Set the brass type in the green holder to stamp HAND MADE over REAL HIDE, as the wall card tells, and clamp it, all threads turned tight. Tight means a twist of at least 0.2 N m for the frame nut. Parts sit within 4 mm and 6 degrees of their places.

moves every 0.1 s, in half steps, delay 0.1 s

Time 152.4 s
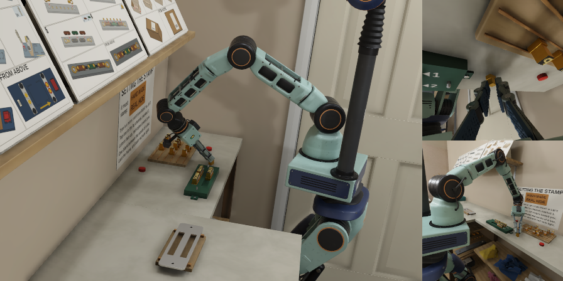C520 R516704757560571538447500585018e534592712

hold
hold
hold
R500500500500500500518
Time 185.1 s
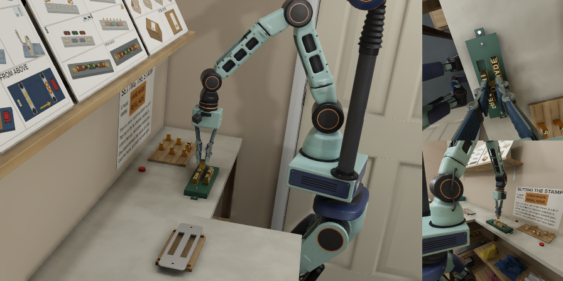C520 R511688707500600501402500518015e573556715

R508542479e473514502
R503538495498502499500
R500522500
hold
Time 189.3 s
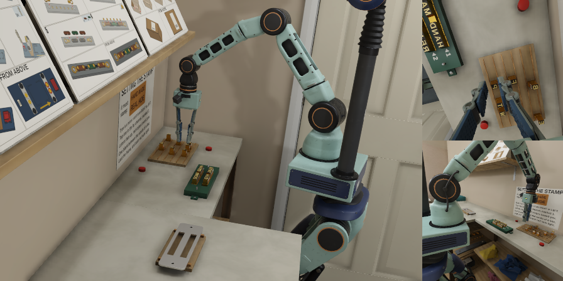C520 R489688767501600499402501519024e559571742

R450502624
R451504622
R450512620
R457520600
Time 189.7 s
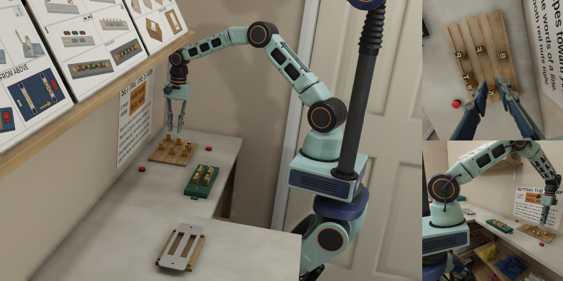C520 R479689794501600499402501519024e550588755

R474530566
R485528536
R493516512
R496504502
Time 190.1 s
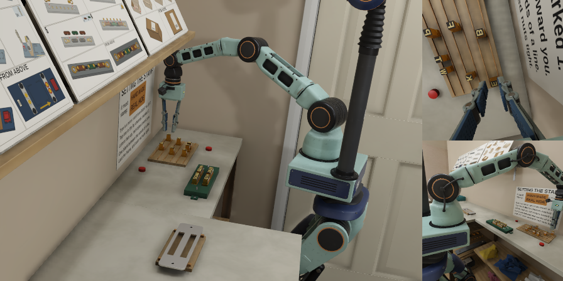C520 R475694804501600499402501519024e546599760

hold
hold
hold
R500512500
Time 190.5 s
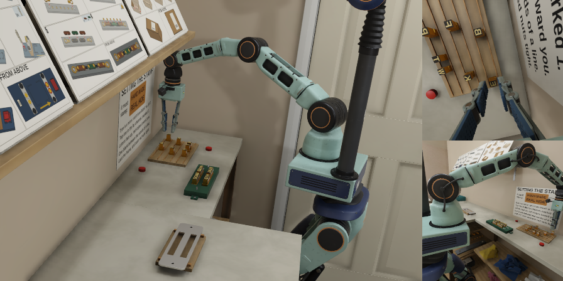C520 R475694804500600500402500519024e546598759

R500524500
R500530500
R498524499
R499514497
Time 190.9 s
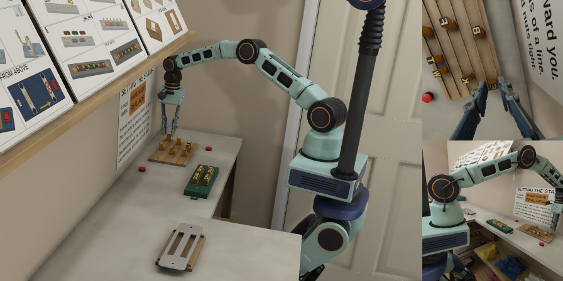C520 R475699804500600500402500519024e546600760

R500506500
hold
R500500500500500500488
hold
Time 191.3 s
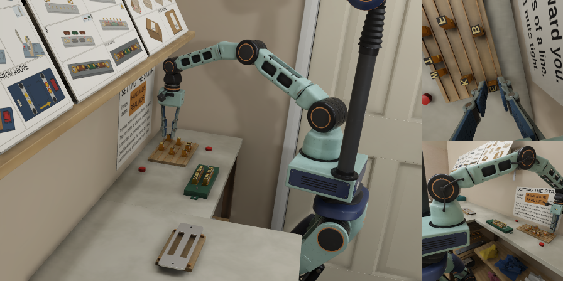C520 R475700804500600500402500519024e545601760

R500500500
hold
hold
R500500500500500500496
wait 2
R500484500
R500470500
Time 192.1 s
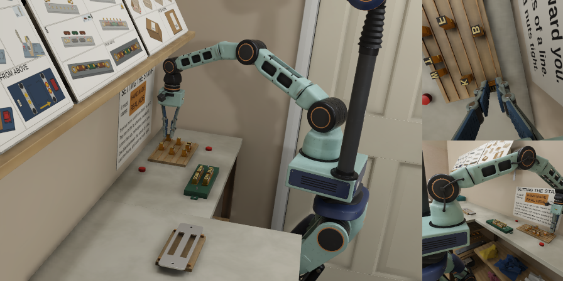C520 R475700804500600500402500519015e545601760

R500458500
R502458497
R507458481
R516460458
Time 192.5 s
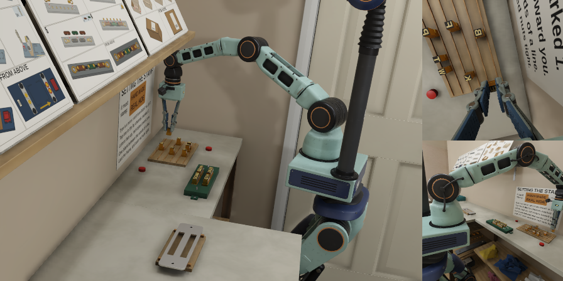C520 R475692803500600500402500519015e547595758

R529468422
R541480391e540412450
R546490376e542418443
R547496374e537432443
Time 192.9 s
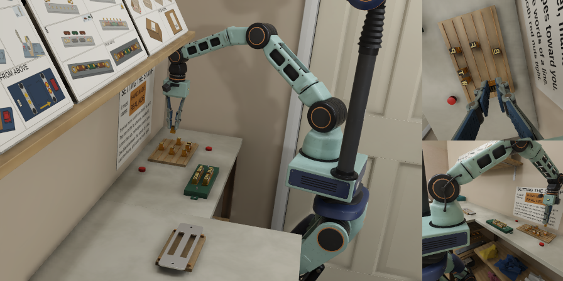C520 R481686787500600500402500519015e553581751

R549500370
R549500370
R549500370
R547500374
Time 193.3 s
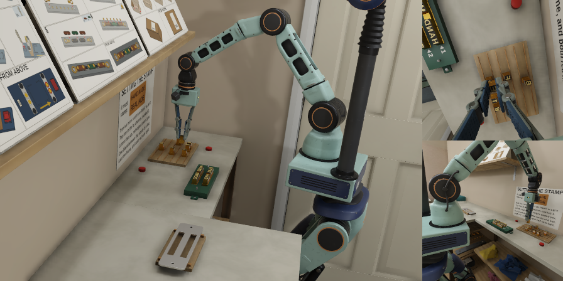C520 R491686759499600500402499519015e561567737

R548500372
R548500372
R547500374
R547502374
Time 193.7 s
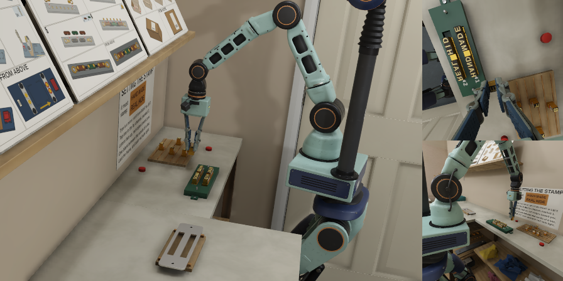C520 R502686729500600500402500519015e570558722

R548508372
R546516383
R533528412
R520540444
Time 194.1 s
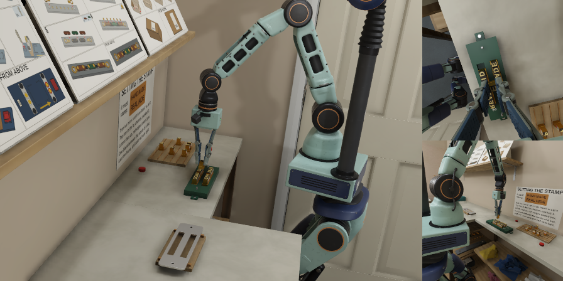C520 R512688702500600501402500519015e572556713

R508544475
R501538494
R500522500
hold
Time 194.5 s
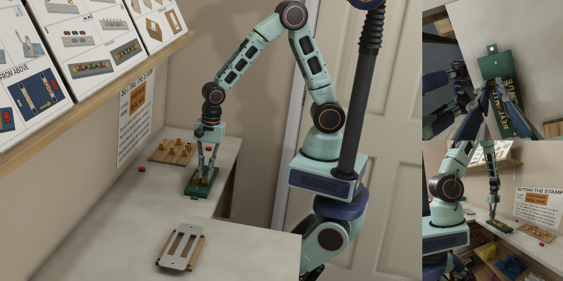C520 R513696697501600500402501519015e568559711

hold
R502500501
R501504503
R501506506
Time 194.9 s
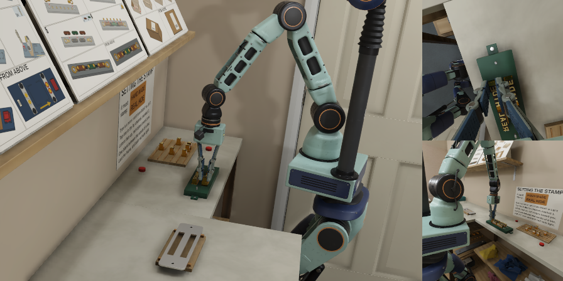C520 R513697697500600500402500519015e567559711

R500506504e494504510
R501506503e495504509
R500506500
R500506500
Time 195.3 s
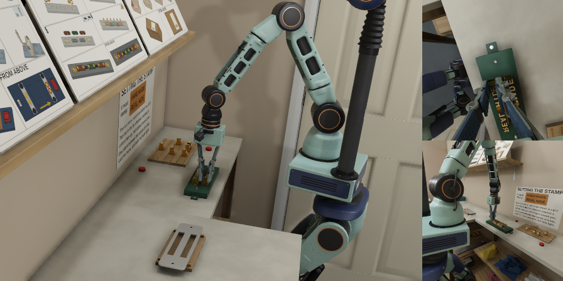C520 R513699698500600500402500519015e566560713

R500506500
R500508500
R500508500
R500506500
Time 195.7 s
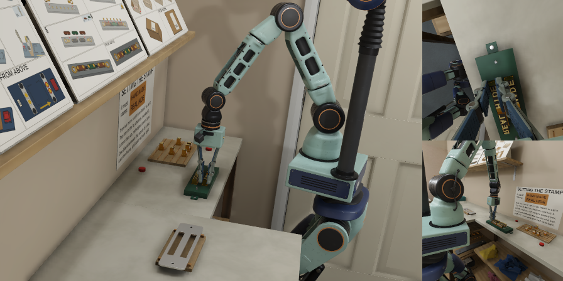C520 R513700698500600500402500519015e565561712

hold
hold
R500502500498500499510
R500502500498500499506
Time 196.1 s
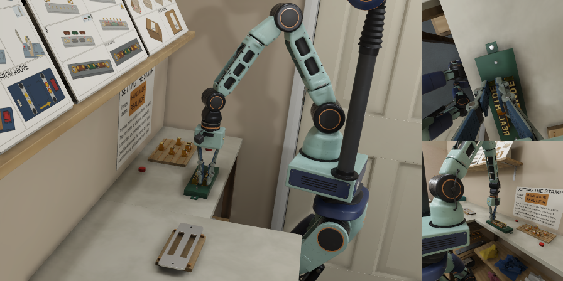C520 R513701698500600499402500519016e565561713

R500502500500500500500
hold
R501488498500500500540
R500468500500500500540
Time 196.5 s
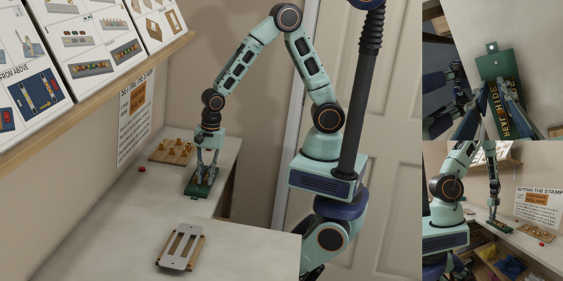C520 R514701698500600499402501519021e564561713

R499456490500500500540
R497456475500500500540
R492464444500500500540
R488476408500500500537
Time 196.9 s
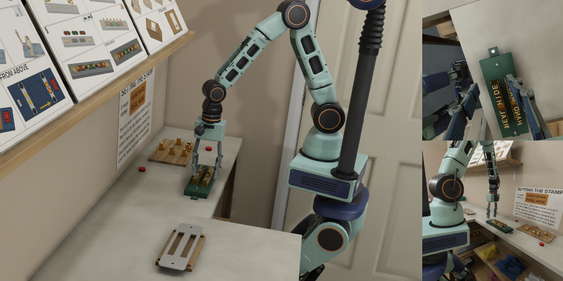C520 R513691692500600499402500519074e571557710

R484486385
R484494377
R485498376
R485500376
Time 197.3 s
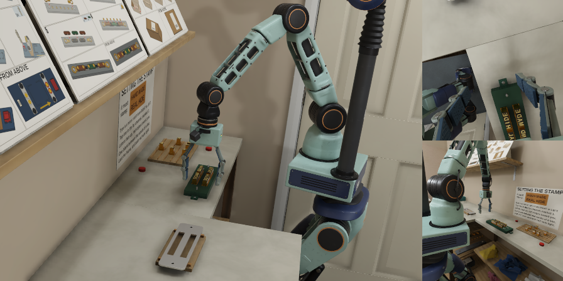C520 R509689669500600500402500519096e567560703

R483502375e467532447
R484502373500502500500e467538442
R483500375e472540438
R484498373499500502500e474544435
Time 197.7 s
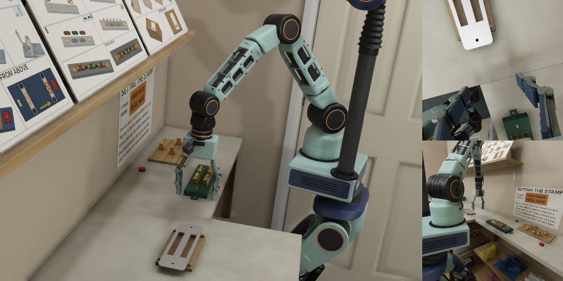C520 R506689642501600501402501520096e560567690

R484500373
R485502376
R484508377
R484516385
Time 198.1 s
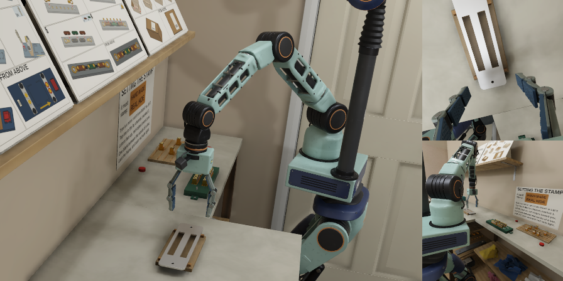C520 R501690611501600501402501520096e553582670

R487524410
R493530442
R495524474
R498512492
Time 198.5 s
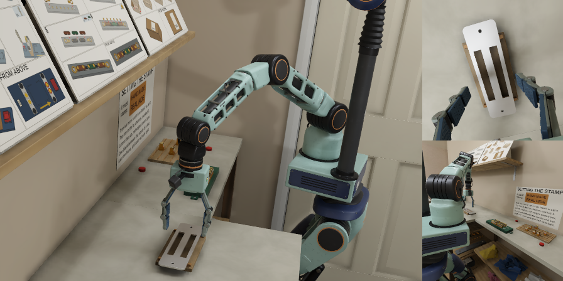C520 R500695597501600501402501520096e552593661

hold
hold
hold
R498520499500502500486
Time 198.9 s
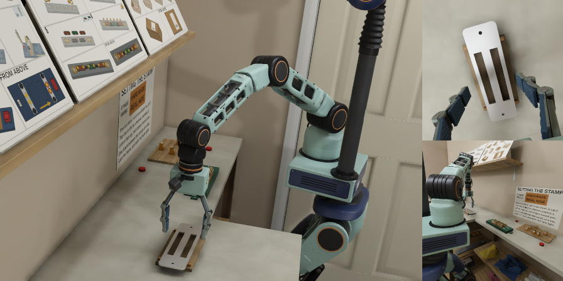C520 R500696597500600500402500520096e551594660

R497538498
R498540499
R500530500
R500514500
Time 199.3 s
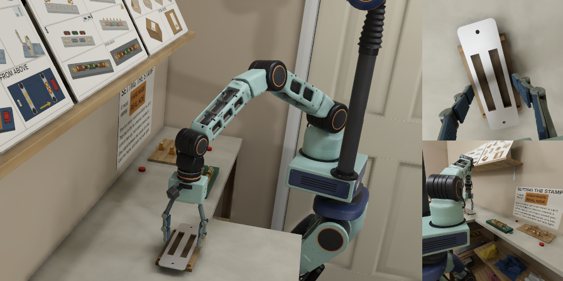C520 R499702597501600500402500521082e550597659

hold
hold
R500500500500500500460
R500500500500500500460
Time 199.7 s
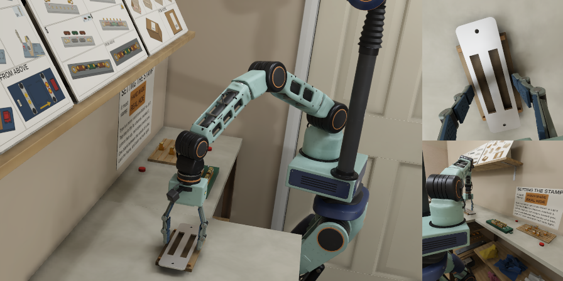C520 R499704597500600500402500521082e550598659

R500500500500500500460
R500500500500500500460
R500500500500500500490
R500500500500500500490
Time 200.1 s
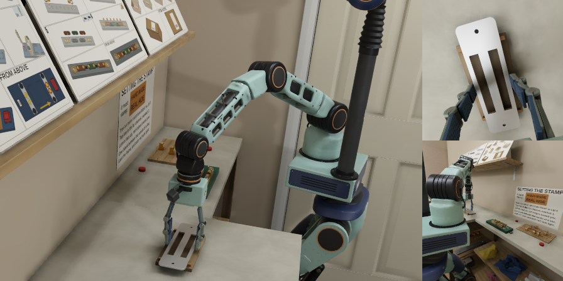C520 R499704597500600500402500521071e550598659

R500500500500500500490
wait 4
R500478500
R501458503
R501444517e504464524
R501446536
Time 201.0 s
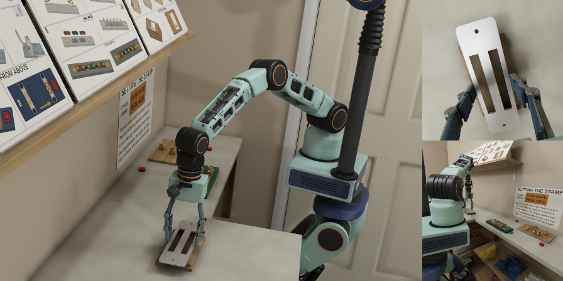C520 R499699597500600500402500521071e551596660

R501456571
R504470596
R503484610
R503492614
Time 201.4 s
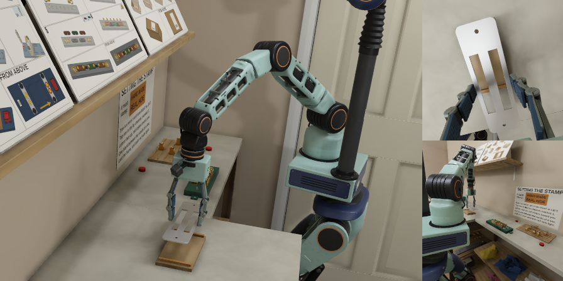C520 R500690611500600500402500521071e553582671

R504498615
R506500616501498498500
R509500616e514464565
R509498616e517466564
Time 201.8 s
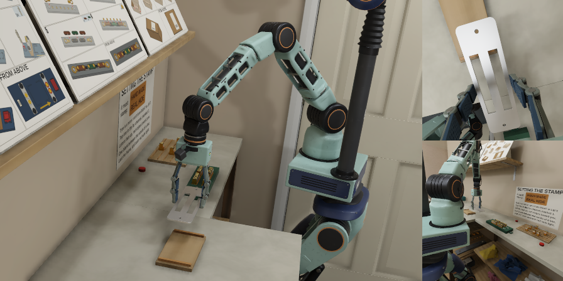C520 R501690636500600499402500520071e557571685

R509498616
R512498615
R512500618
R513498616
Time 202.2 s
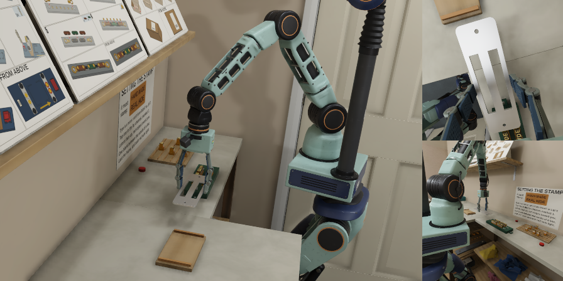C520 R504690665500600499402500519071e563563701

R515498613
R519500615
R519500615
R519502615
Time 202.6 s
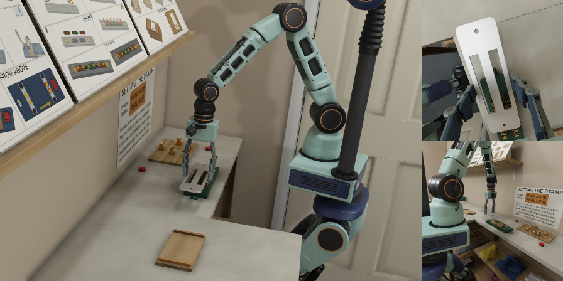C520 R508690690500600499402500520071e569558711

R517510607
R516520599e504500540
R511528570
R508530537
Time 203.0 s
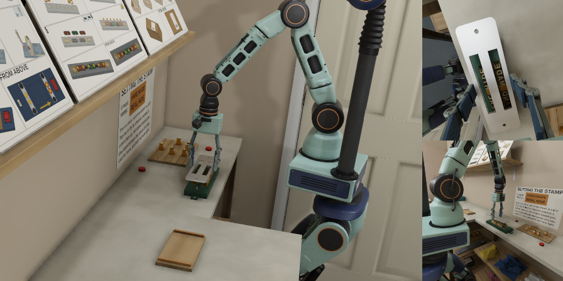C520 R511692709500600499402500520071e571558717

R503520511502498501500
R501506503
hold
hold
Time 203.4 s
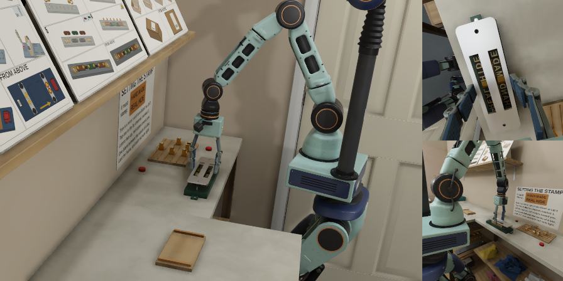C520 R512696715500600500402500519071e569559719

hold
R500504500
R500508500
R500510500
R500508500
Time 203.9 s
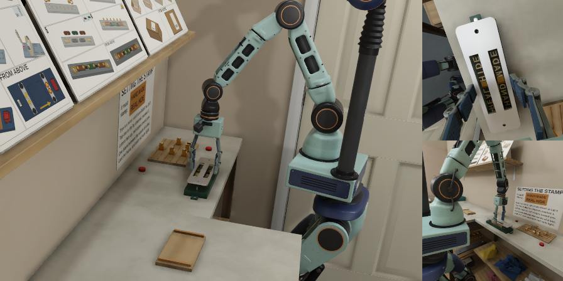C520 R512698715500600500402500519071e567560719

R500510500
R500510500
R500510500
R500510500
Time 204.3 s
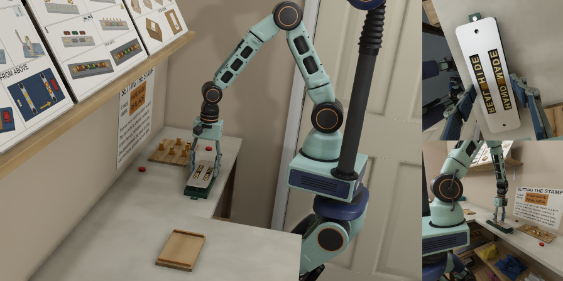C520 R512700714500600500402500519071e566561720

R501510498
R500510500
R500510500
R500510500
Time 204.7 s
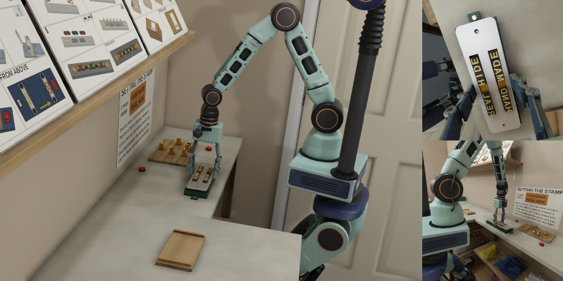C520 R512702714500600500402500519071e564562720

R500506500
hold
hold
R500502500500498500511
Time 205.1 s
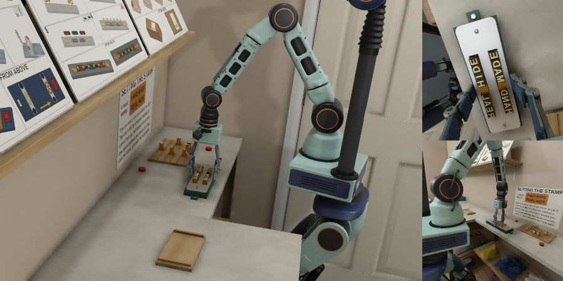C520 R512703714500600500402500519071e563562719

hold
R500502500500500500500
hold
R500494500
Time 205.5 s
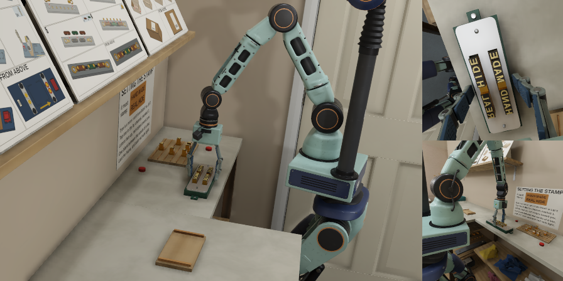C520 R512704714500600500402500518082e563562719

R500484500
R500474500
R500470500
R501468510500494500466
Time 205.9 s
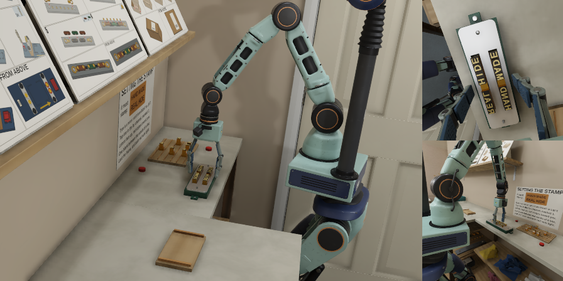C520 R512700714500600500402500518082e565561719

R500462526500484500500
R503466553501466498500
R504476585500448500500
R506486609498432499500
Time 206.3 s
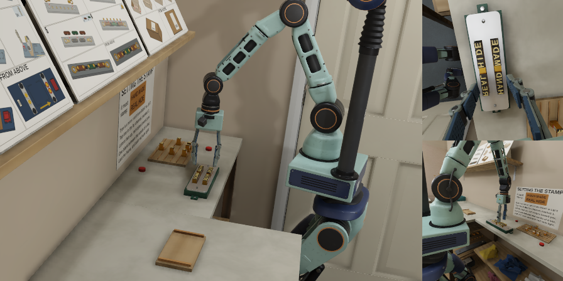C520 R513692723500600500400500500053e571558722

R507492622498420499500
R506500624500412500500e513512571
R507502626502406501500e514518577
R506500624500406500500
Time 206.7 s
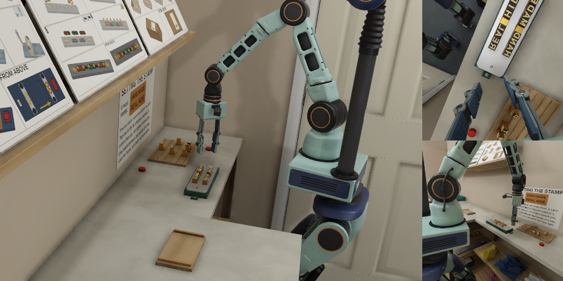C520 R514691749500600499418500443048e575559735

R506500624501402498500
R507502622502406501500
R507504622502412501500
R507510619500420500500
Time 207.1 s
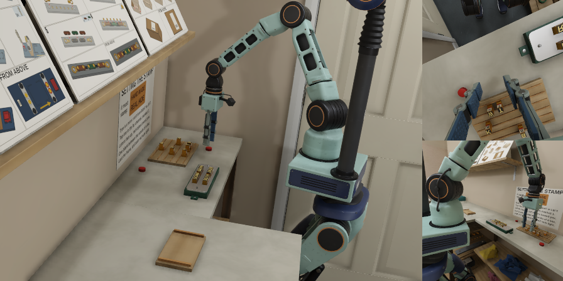C520 R516691775500600499475499403048e579564752

R504524608500432500500
R504534578502450501500
R503536544502466501500
R500528519502482501500
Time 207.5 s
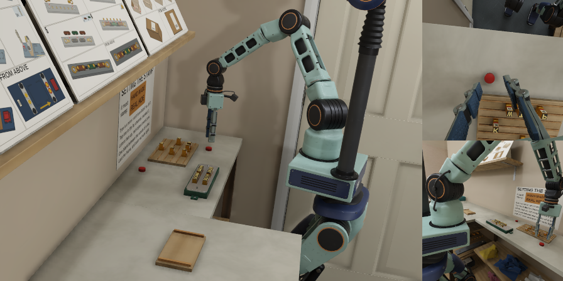C520 R518697796501600499521498402048e581573767

R500514504
R500502500503498499500
hold
R500500500
